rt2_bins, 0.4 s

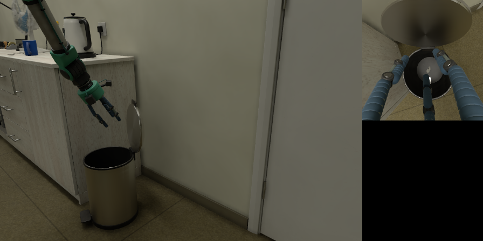R 859 384 538, 50 -7 -86, 28 -93 24, 64. Camera 219 -648 924, 70 64 -32, 67 -74 -1

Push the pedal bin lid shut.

0 153 118 191 128 135 109 127
